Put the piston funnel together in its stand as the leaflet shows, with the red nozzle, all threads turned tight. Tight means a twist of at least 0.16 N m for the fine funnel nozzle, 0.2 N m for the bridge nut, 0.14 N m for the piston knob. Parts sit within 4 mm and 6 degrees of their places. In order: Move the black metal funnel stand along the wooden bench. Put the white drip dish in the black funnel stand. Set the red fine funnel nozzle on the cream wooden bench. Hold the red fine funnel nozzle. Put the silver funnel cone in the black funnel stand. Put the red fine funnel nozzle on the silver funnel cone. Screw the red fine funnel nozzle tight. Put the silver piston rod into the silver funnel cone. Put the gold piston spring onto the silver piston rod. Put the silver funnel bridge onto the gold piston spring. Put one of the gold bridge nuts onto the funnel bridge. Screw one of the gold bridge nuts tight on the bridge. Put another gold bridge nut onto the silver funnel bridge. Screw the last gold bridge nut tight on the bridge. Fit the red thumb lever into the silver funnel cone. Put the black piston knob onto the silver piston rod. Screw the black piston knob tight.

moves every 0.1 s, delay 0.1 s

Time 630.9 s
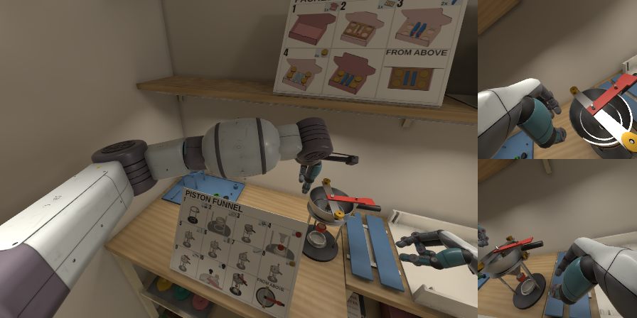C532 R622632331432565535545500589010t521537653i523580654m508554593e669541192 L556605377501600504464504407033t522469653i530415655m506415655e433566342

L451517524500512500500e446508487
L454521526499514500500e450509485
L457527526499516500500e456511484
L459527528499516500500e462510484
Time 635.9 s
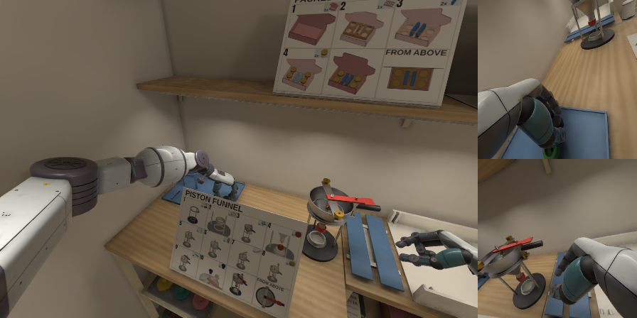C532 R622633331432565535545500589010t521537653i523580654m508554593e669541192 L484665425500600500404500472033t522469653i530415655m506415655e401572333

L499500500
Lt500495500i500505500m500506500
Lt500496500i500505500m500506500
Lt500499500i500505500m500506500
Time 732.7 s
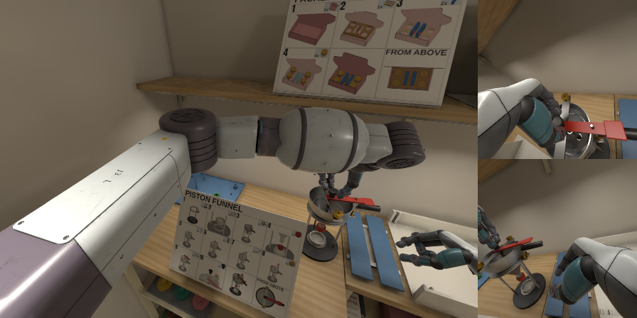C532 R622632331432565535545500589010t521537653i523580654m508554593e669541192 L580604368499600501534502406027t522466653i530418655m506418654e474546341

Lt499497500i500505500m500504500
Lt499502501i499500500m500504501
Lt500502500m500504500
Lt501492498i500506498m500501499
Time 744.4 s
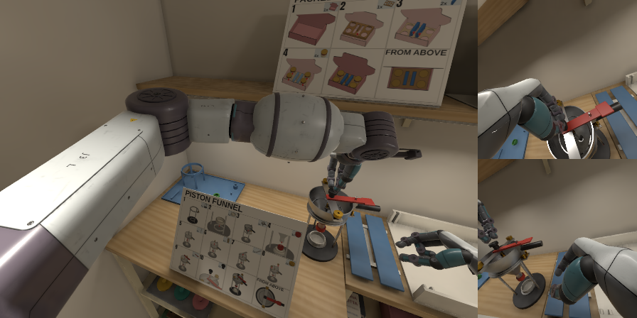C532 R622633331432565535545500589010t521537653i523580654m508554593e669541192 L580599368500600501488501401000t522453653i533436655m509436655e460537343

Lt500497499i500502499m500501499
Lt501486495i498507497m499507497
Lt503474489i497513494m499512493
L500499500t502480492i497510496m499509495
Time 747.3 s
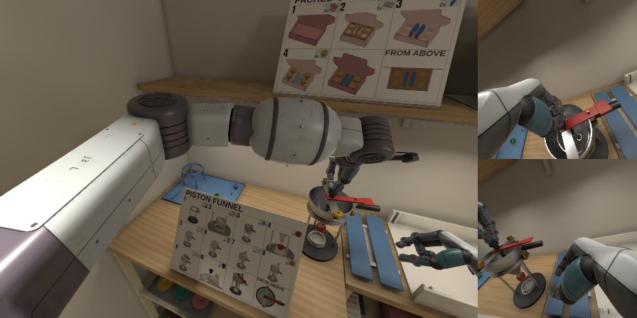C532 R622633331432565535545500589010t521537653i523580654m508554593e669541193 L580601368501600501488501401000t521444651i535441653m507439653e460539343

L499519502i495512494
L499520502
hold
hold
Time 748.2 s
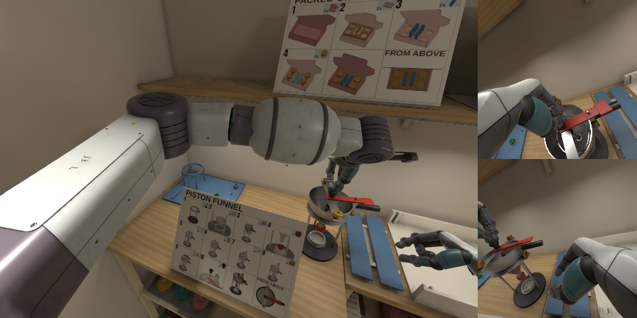C532 R622633331432565535545500589010t521537653i523580654m508554593e669541193 L580601368502600501488501401000t521444651i534441653m507439653e460539344

L499503500
L499500500500498501500
L499497499500496501500
L500495499500496501500
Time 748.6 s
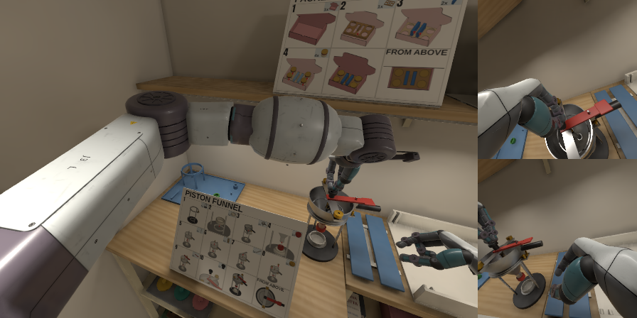C532 R622632330432565535545500589010t521537653i523580654m508554593e669541192 L579600367501600500488500401000t521444651i535440653m507439653e460538343

L501496500500497500500
hold
hold
hold
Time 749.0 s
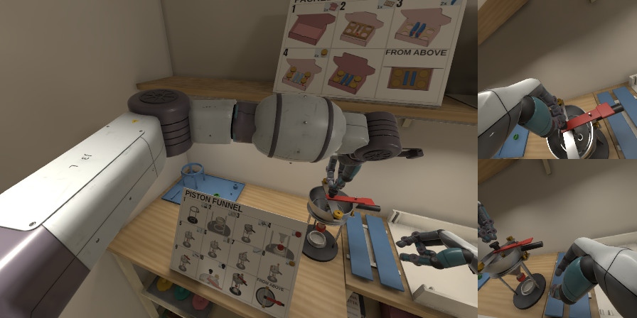C532 R622632331432565535545500589010t521537653i523580654m508554593e669541192 L579599367500600501493501400000t521444651i535440653m507439653e461537343

hold
Lt505478488i496510495m499511494
Lt504484492i497506497m499507496
L499503500t503492496i499503499m501503499
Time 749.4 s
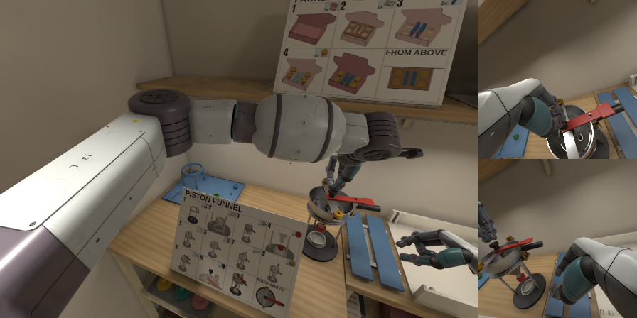C532 R622632331432565535545500589010t521537653i523580654m508554593e669541192 L579599367500600501493501400000t520444650i535440653m506439652e461537342

L499503500t502501499i499500500m503498501
Lt501507501i500497501m502495502
Lt501507501i500497501m500495502
Li501498501
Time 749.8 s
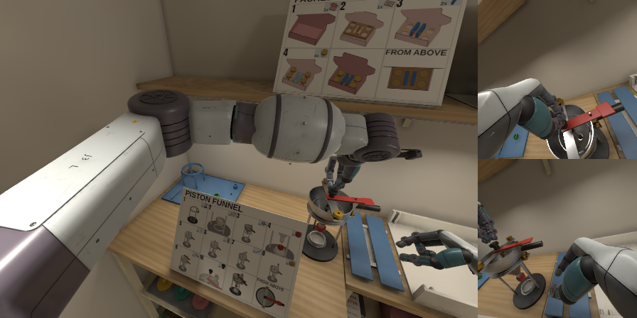C532 R622632331432565535545500589010t521537653i523580654m508554593e669541192 L579599367500600501493501400000t522445649i535437654m507439653e461538343

Lt500506502i501498501m499496502
L500501500500498500500t500512502i501489501m501488502
L500502500500497500500t499520502i500480501m502479501
L500502500500496500500t499520501i500482500m502480500e505497499
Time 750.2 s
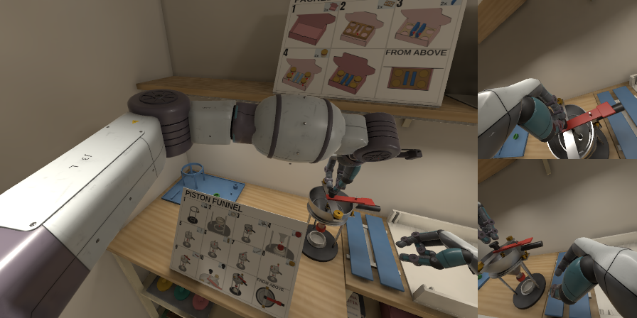C532 R622632331432565535545500589010t521537653i523580654m508554593e669541192 L579599367500600501494501400001t522453651i536432656m506432655e461538343

L500502501500495501500i499486499m501486499
L500500501500494501500t500506500i498493499m500494499
L499501500500494500500
L499501500501494500500i499499500
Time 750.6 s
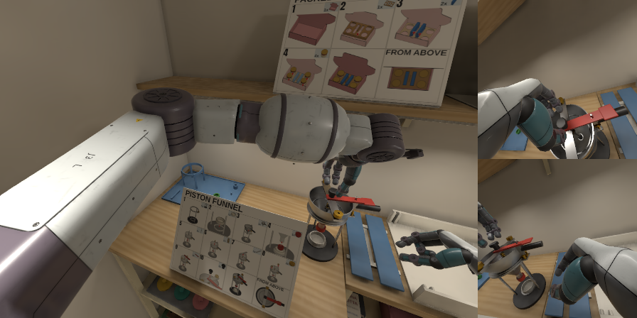C532 R622632331432565535545500589010t521537653i523580654m508554593e669541192 L579600368500600501501501400040t521472652i535412655m508411655e463537342

L499502501501494500500t500499501m501501500
L500501501501495500500
L500501500500496500500
hold
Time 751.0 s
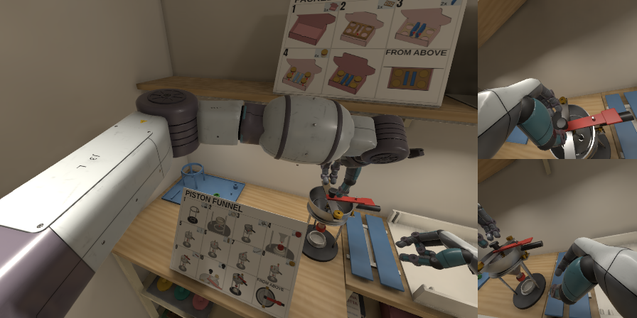C532 R622632331432565535545500589010t521537653i523580654m508554593e669541192 L579600368500600502509502400041t521473653i534411655m509411655e465537342

L500501500
hold
L500501500
L500502500
L500504500
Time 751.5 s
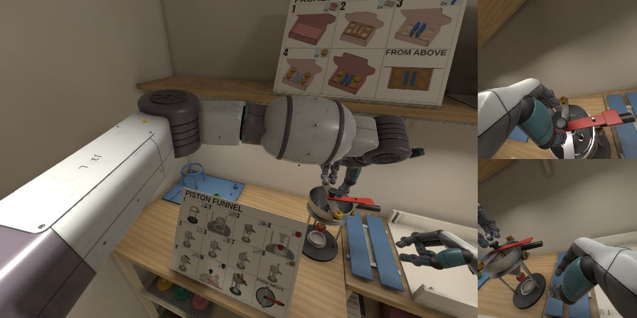C532 R622632331432565535545500589010t521537653i523580654m508554593e669541192 L579600368500600502511502401040t521472653i534411655m509412655e466537342

L500506500
L500507500
L500508500
L500507500
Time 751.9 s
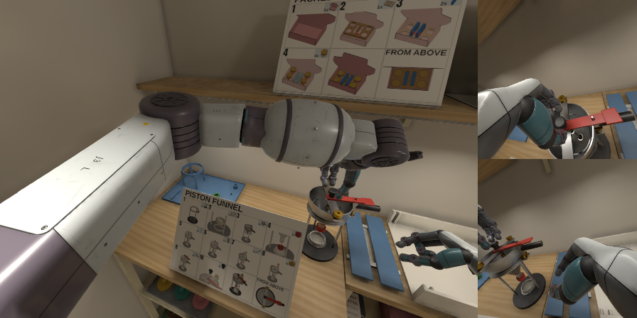C532 R622632331432565535545500589010t521537653i523580654m508554593e669541192 L579602368500600502510502401040t521472653i534411655m509412655e466538342

L500505500
hold
L500501500
hold
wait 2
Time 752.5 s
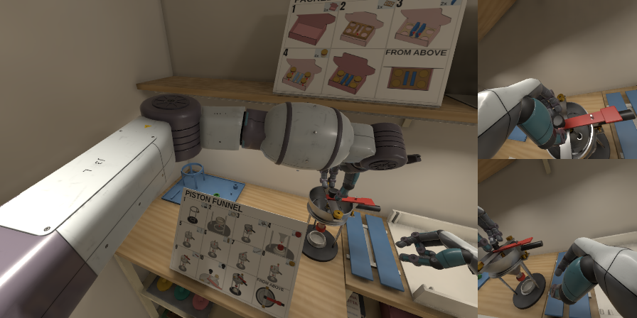C532 R622632331432565535545500589010t521537653i523580654m508554593e669541192 L579604368500600502510502401040t521472653i534411655m509412655e466540342

hold
L500499501
L500498501
hold
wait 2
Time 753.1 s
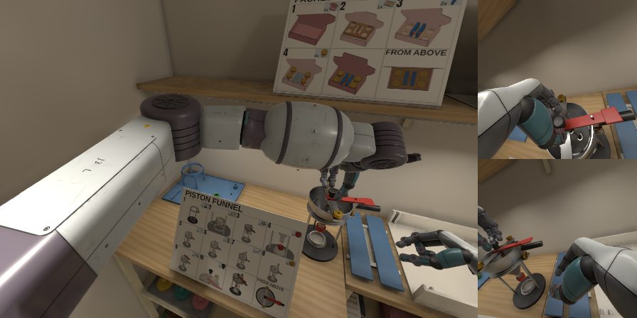C532 R622632331432565535545500589010t521537653i523580654m508554593e669541192 L579604368500600502510502401040t521472653i534411655m509412655e466540342

Lt500496500i500505500m500504500
L500500499t500494500i500507500m500505500
Li500507500m500505500
Lt500495500i499507500m500505500
Lt500496500i500507500m500505500
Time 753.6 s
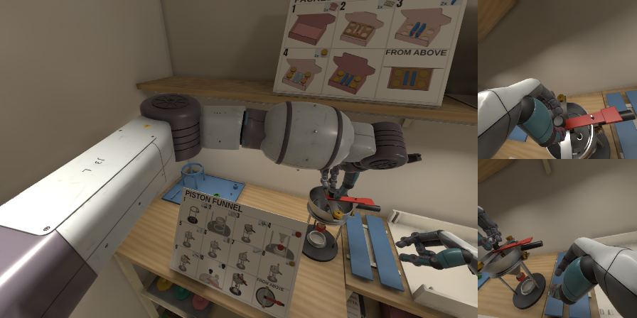C532 R622632331432565535545500589010t521537653i523580654m508554593e669541192 L579604368500600502510502401029t521467653i534418655m509417655e466540342

Lt500496500i500507500m500505500
Lt500495500i500507500m500505500
Lt500500499i499502499m500505500
L500501500m500505500
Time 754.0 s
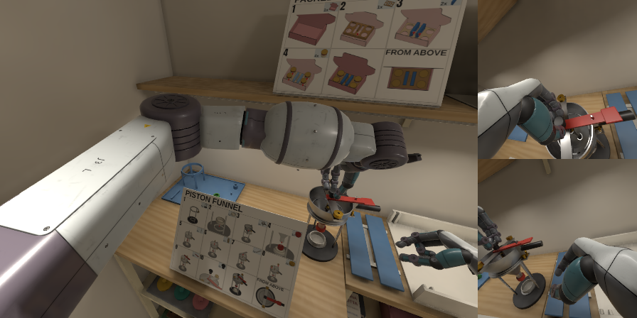C532 R622632331432565535545500589010t521537653i523580654m508554593e669541192 L579603368500600502511502401020t521464654i534424656m509423655e466540342

Lm500506500
Lt501490498i499507498m500502498
Lt502476494i499513497m499507496
Lt503467490i498517495m499511494
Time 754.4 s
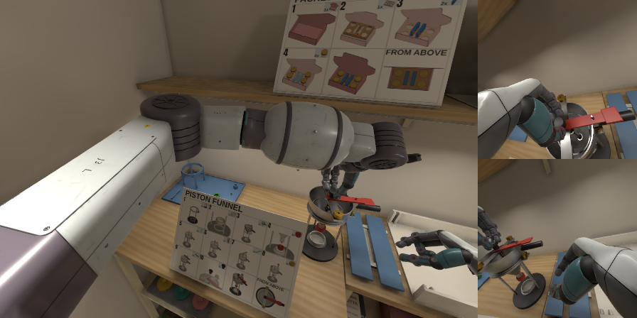C532 R622633331432565535545500589010t521537653i523580654m508554593e669541192 L579604368500600502510502401019t521465653i533425655m509426654e466540342

Lt503471491i498516495m499511495
Li497517494m499512495
hold
Lt504472490i496518493
hold
Lt504470489m500512494
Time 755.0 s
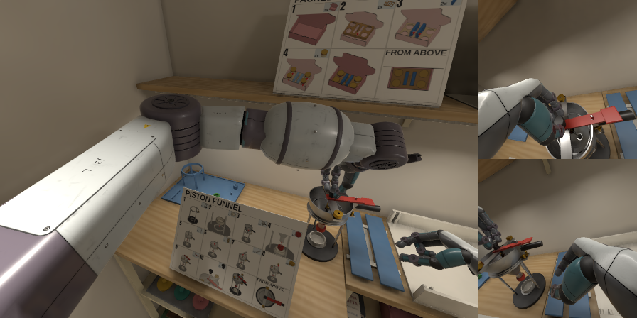C532 R622633331432565535545500589010t521537653i523580654m508554593e669541192 L579604368500600502511502401015t521462653i535425655m508427654e466540342

hold
Lt505469488i495519493
Lt505468488m499513494
hold
hold
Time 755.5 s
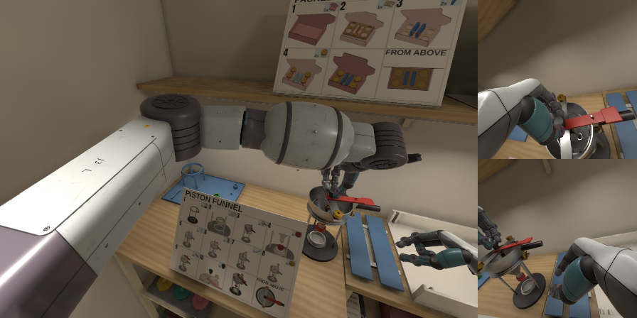C532 R622633331432565535545500589010t521537653i523580654m508554593e669541192 L579604368500600502511502401016t521462653i534425655m509427654e466540342

L500501500t505466487i496521492
L500502500t506463485i496523491m499515493
L500504500
L500506500
L500509500e501501500
L500512500
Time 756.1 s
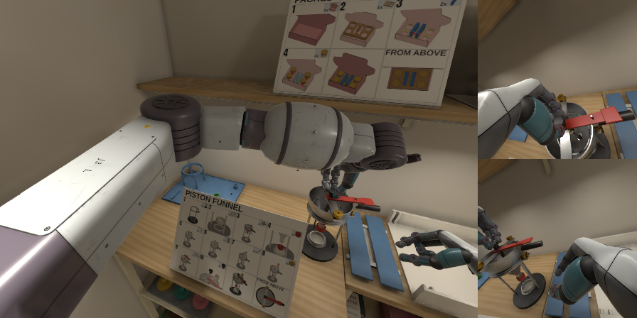C532 R622632331432565535545500589010t521537653i523580654m508554593e669541193 L579604368501600502510502401015t521461653i534425655m509427654e466540342

L500514500
L500517500t505463485i496522492
L500519501
L500519501
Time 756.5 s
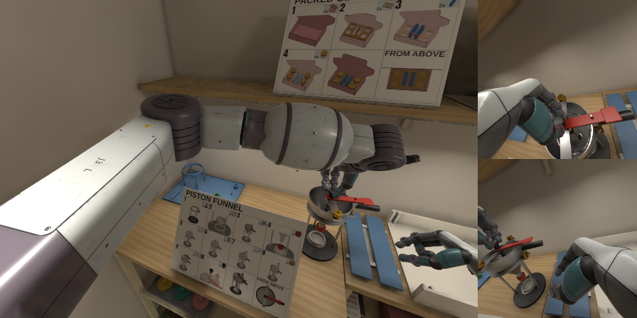C532 R622633331432565535545500589010t521537653i523580654m508554593e669542194 L579604369501600503511502401015t521461653i535425655m509427653e467540343

L500520501
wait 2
L500522501
L500524501
L500526500
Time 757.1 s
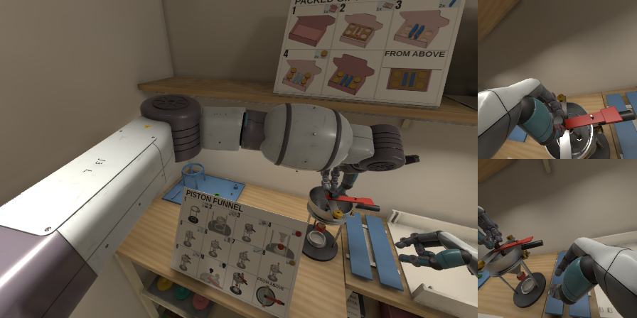C532 R622633331432565535545500589010t521537653i523580654m508554593e670542194 L579604369501600503511503401015t521461653i535425655m509427653e467540343

L500528500
L501529501
L501530501
hold
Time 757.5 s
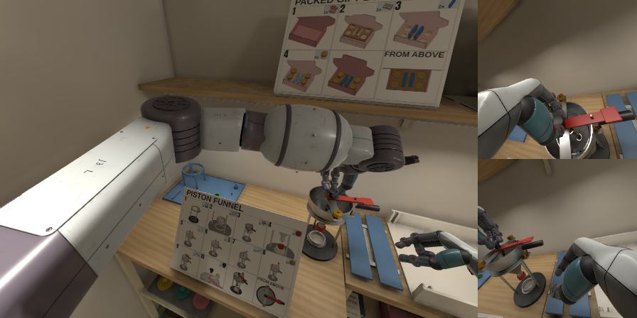C532 R622633331432565535545500589010t521537653i523580654m508554593e670542194 L580605369502600503511503401015t521461653i535425655m509427653e467541344

L500530501
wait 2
L500529501498504502500
L500529501498509502500
L500529501498513502500e489508503
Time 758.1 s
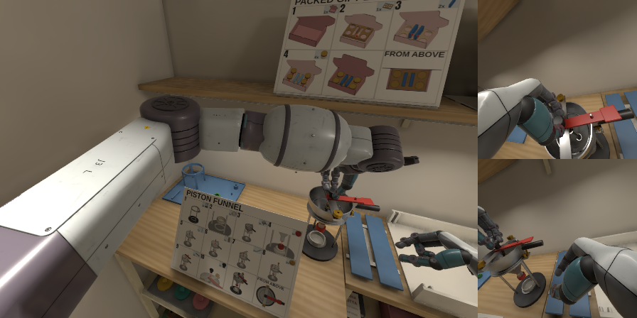C532 R622633331432565535545500589010t521537653i523580654m508554593e670542194 L580605369502600503508503400015t521461653i535425655m508427653e466541344

L500529501499516502500
L500529502499518502500
L500529502498520502500
L500529502498521501500
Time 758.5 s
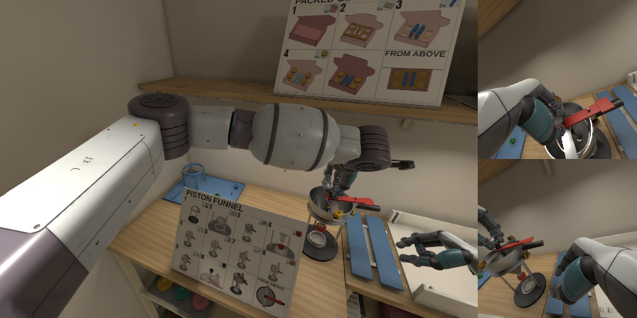C532 R622632331432565535545500589010t521537653i523580654m508554593e670541194 L580604369501600504486504401014t523461653i535424656m508428652e461539344

L500529501498521501500e481512502
L500529501498521501500e483511502
L501528501498520502500
L501528501498519502500
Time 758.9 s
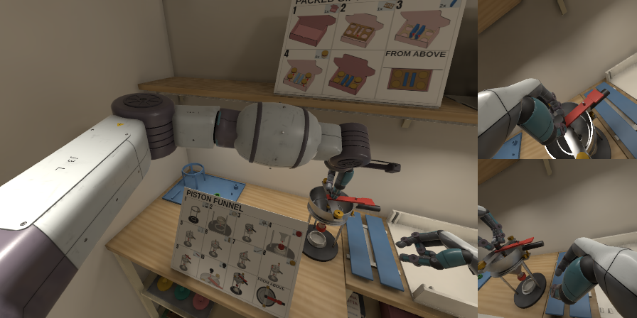C532 R622632331432565535545500589010t521537653i523580654m508554593e670541194 L579605369502600503459504409014t526461653i535423656m508429652e453539345

L501528501499517502500
L501528501499512501500
L501528501499508501500
hold
